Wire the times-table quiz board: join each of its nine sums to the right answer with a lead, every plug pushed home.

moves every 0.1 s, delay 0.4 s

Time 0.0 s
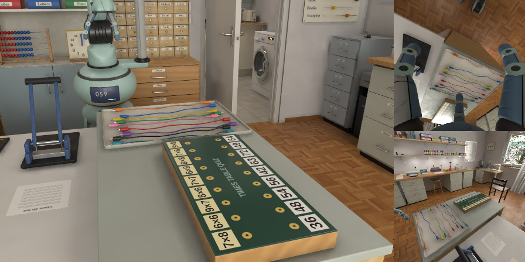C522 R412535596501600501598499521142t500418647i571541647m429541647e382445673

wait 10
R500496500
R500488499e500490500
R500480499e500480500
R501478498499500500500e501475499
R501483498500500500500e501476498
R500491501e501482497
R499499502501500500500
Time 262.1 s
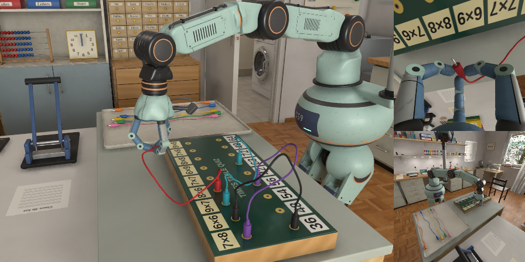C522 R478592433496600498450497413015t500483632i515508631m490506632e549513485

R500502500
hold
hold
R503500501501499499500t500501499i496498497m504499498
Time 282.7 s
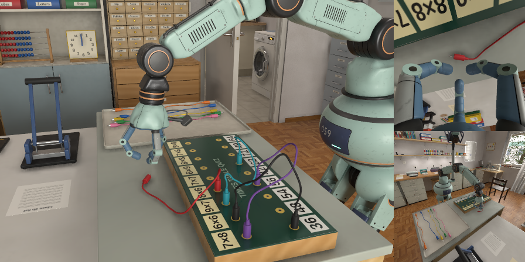C522 R472596433489599492450487414027t500479632i518511633m481511632e553498468

R497500512 B500512500
R496501511 B500511500
R497500511 B500511500
R498500510 B500510500
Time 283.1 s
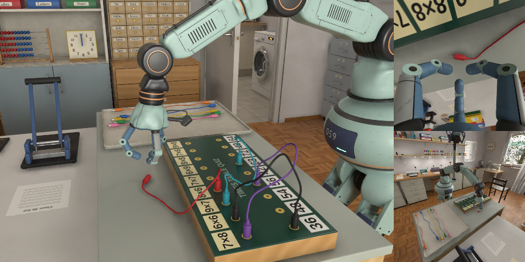C522 R472596433489599492450488415027t500479632i518511633m481511632e554498465

R498500508 B500509500
R498500508 B500508500
R498500507 B499507500
R498500505 B499506500
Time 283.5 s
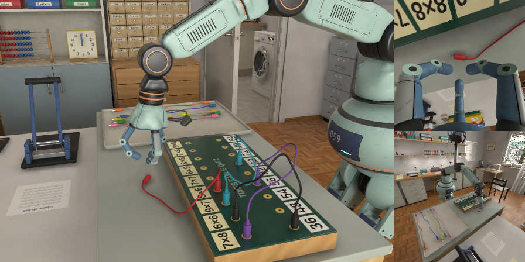C522 R472596433489599492450487414027t500479632i518511633m481511632e554497463

R499500505 B500505500
R499500504 B500504500
R499500503
B500501500
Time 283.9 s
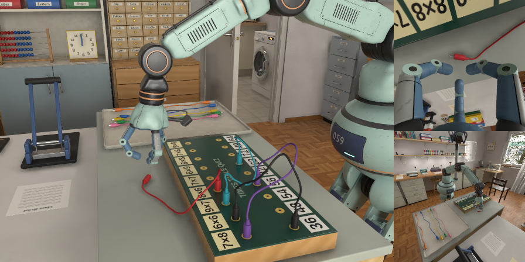C522 R472596433489599492450487414027t500479632i518511633m481511632e555497461

hold
R499500500
hold
hold
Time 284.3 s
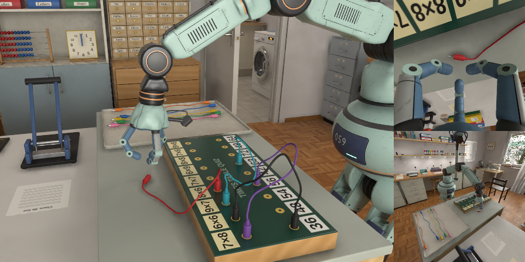C522 R472596433489599492450487414027t500479632i518511633m481511632e555497460

R499502499502485498500
R497504498504470496500
R496506497505465496500
R496506497505465497500
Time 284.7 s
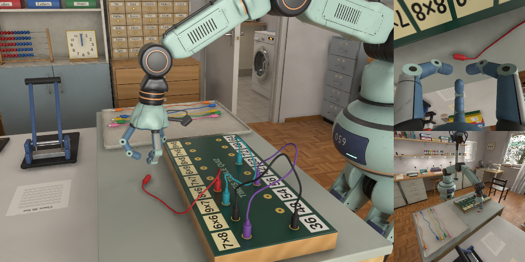C522 R472596433489599492450487414027t500479632i518511633m481511632e555497460

R497506497505466499500
R497505497505468500500
R498503498504480500500
hold
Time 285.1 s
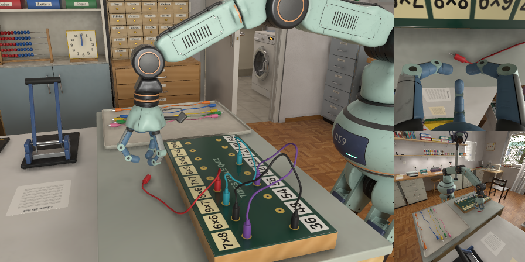C522 R471597432495600494483493402027t500479632i518511633m481511632e553506459

R500500500500499500500
hold
hold
R500507499502501500500
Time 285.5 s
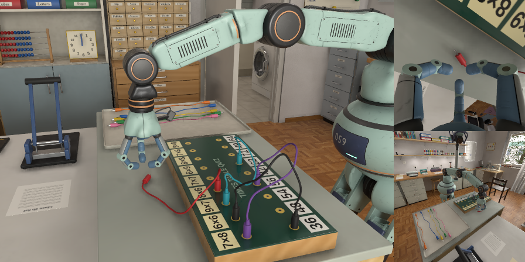C522 R470599431498600499524499403027t500479632i518511633m481511632e552515457

R500514499504501499500
R500517499505501499500
R501517499504502500500
R501516499503501501500
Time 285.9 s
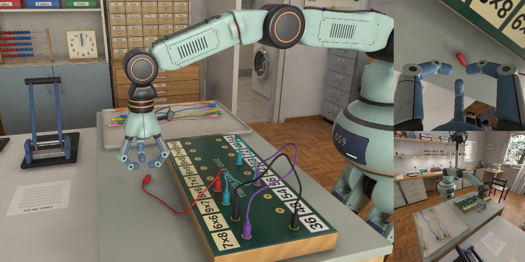C522 R470599431498600499527500404027t500479632i518511633m481511632e552515457

R500514499503500501500
R499512500
R500509500500500501500
hold
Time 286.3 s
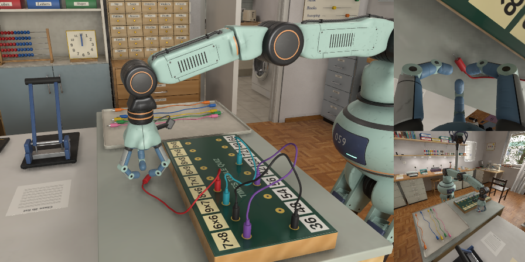C522 R470605431499600505525505403027t500479632i518511633m481511632e552526455

Ri501501501
hold
hold
Rt500505500i497498501m504498501
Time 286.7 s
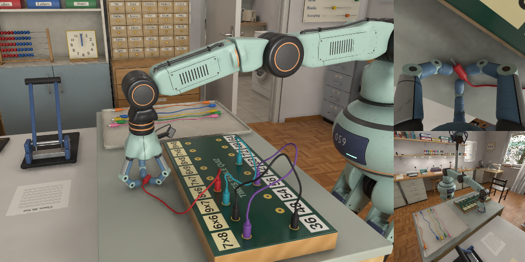C522 R470611431498600508525508403026t500479632i518510632m482510632e552530454

hold
hold
Rt500504500m504498500
Rt500499500i501501500m504498500
Rt500498500m504498500
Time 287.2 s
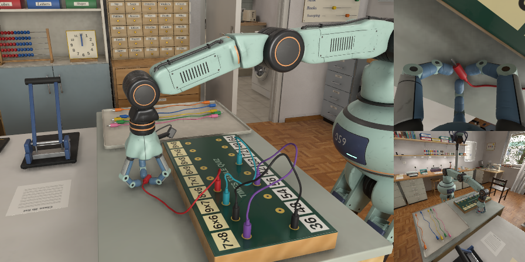C522 R470611431497600508525508403023t500481632i517510632m483510632e552529454

Rm504498501
Rt500503499i498499500m501499499
Rt500504498i496498499m502499498
hold
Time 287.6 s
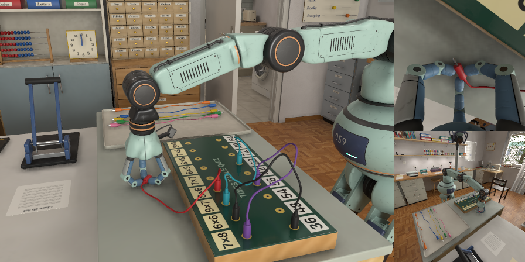C522 R470611431497600508525508403017t500484633i515509632m487508632e552529454

R499500500
R499498500
R500495500t500502500m502500499
R500491500
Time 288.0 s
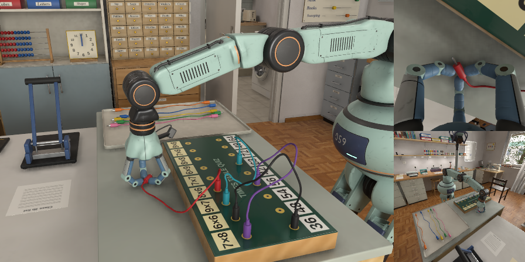C522 R470611431497600508525508403015t500484632i515509631m489506632e552529454

R500486500
R500481500499500499500i496498498
R500473500499501499500
R501466500499502499500
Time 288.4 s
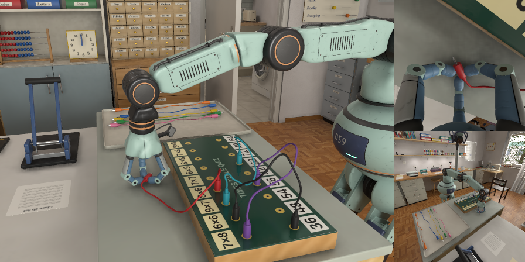C522 R470610431497600508525508403014t500484632i515509632m489506631e552528454

R502462500498512499500
R503462501498529499500
R508470501498540499500m502501499
R514481501498543500500
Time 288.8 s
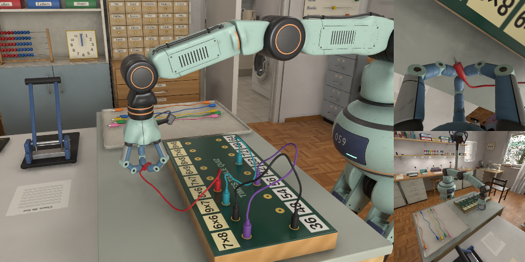C522 R470600431498600507524507403014t500485632i515509632m489506631e552522455

R516497501499536500500
R514516501499524500500
R508531501498512501500i496497497
R503536501498505501500
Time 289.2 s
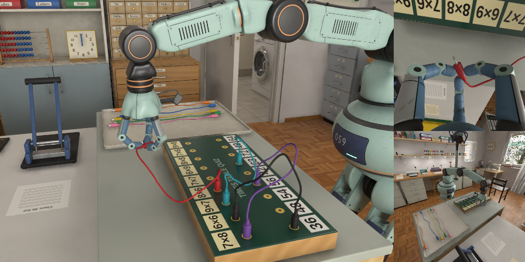C522 R472586431501600504479504402014t500485632i515509632m489506631e553511456

R501535500499501501500
R500530500i496498498m502501500
R500519500499499501500
R500508500
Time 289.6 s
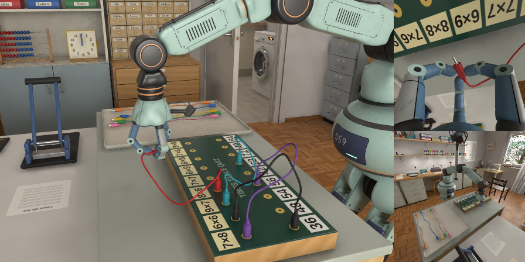C522 R477594431501600501450502414014t500485632i515509632m489506631e555501457

hold
hold
hold
R503500501t500502498i493496495m505499497
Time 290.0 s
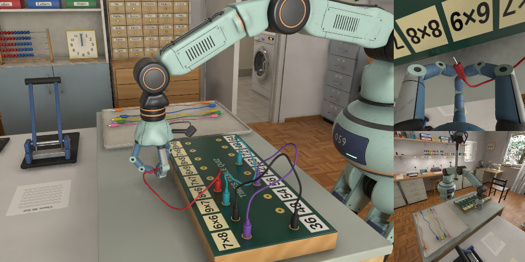C522 R478604431500600500450500414014t500485632i515509632m489506632e553507456

R507501502t500503498i492496495m506498497
R507500502
R506499501m505499497
R503497501
R503495501i492496495
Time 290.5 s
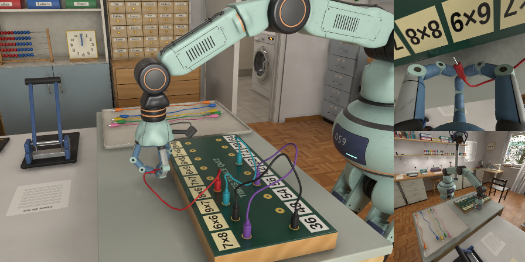C522 R478605431500600500450500414014t500485632i515509632m489506632e554506457

R503493501500501500500
R503492501m505500498
R504493501
R505494501t500503497i494495496m504498497
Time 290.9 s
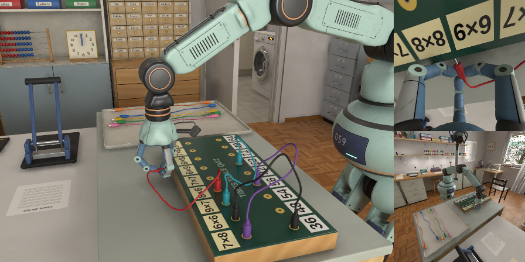C522 R480604432500600500450500413012t500487631i514509631m489506631e554502457

R506494501
R507495501m504498498
R507496501
R505496501t500502499m504500499
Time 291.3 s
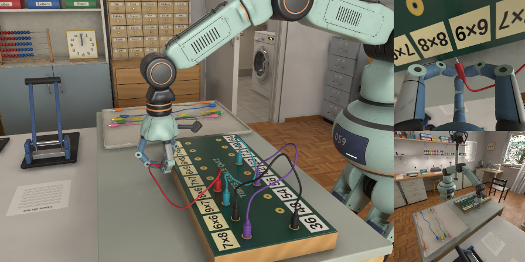C522 R481601432500600500449500414013t500486632i514510632m490506631e555499457

R503498501i495498497
hold
Rt500503499i495498498m505498497
Rm505497497
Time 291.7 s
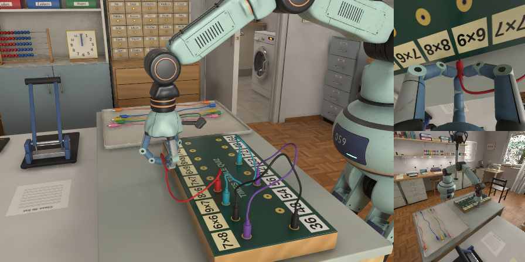C522 R484599433500600500449500414010t500487630i513508631m490504630e557495457

hold
hold
Rm505496496
R498499499500499500500t500504498i495498497m506496495
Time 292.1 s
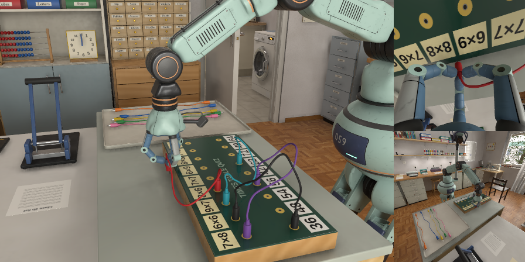C522 R484599433500600500449500414009t500487631i512507630m491505631e557494458

R490499497500497500500i494498496m507495495
R480497495500495500500
R474489494500492500500m507495494
R474478494500489500500
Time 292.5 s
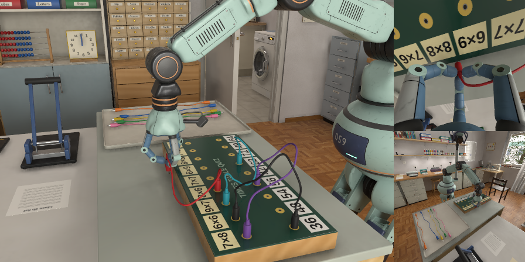C522 R484599433500600500449500414009t500487631i512507631m491505631e557494458

R485464496500488500500t500506497i493494496m507497496
R496453499500487501500
R502447500500487502500
R506447500500488502500m506497496
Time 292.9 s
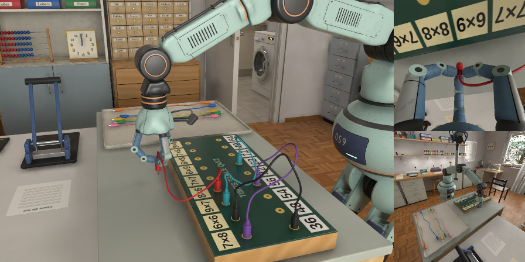C522 R477596431500600500456500410009t500487632i511508631m491504631e554503457

R520454499500493500500
R536463499501500498500t500505497i494496496m505497497
R551472499501506498500t500506497
R559482499500509499500i493495495m506496496
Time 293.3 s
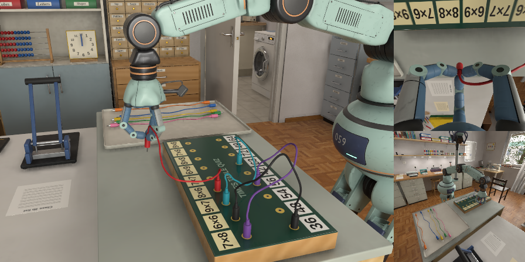C522 R473577430499600500474499403008t500487632i512507632m492505631e555499457

R563488502499510499500t500507496i492495494m507496495
R564493505500511499500m508496494
R563497507500511499500t500507495i492494494
R562500506500512499500
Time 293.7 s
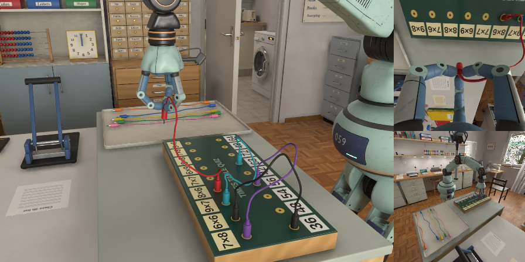C522 R484561430499600500478500402008t500487632i512507632m492505631e567475459

R558501496500515499500
R550500483500518499500
R536500465500523499500
R521501451499528499500
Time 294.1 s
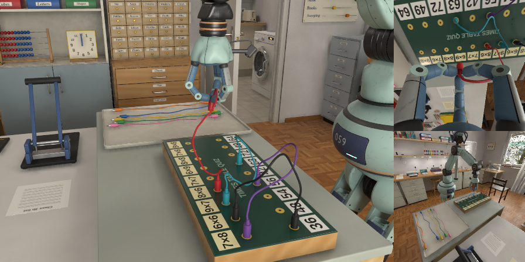C522 R515557432499600500462500408008t500487633i512508632m492505632e587453463

R511501441499530499500
R507501438499530499500
R505500440499527500500
R504500446499524500500
